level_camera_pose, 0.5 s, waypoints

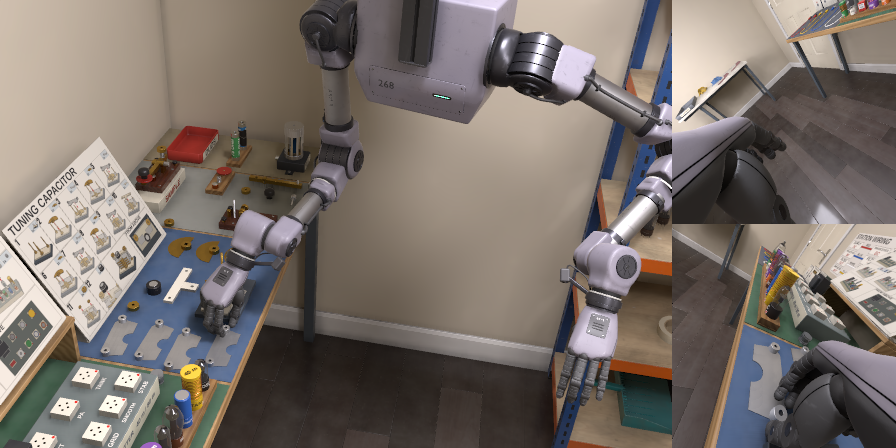R -197 1142 1287, -4 100 -5, -59 -6 -81, 22, tips 16 28 125, 22 66 125, 5 65 125, -11 40 66, -27 38 60. L 487 1031 1057, 0 100 0, 43 0 90, 96, tips 15 12 123, 26 -105 124, 5 -106 125, -16 -106 122, -40 -102 103. Base. Camera 1158, 2 56 83, 100 -4 0
R451785572496600495441494419022t500500500i500500500m500500500r500500500l500500500 L622758514500600500543500590096t500500500i500500500m500500500r500500500l500500500 B500500500

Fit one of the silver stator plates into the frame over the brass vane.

R451786572496600495441494419012t500506500i500495500m500495500r500499500l500500499
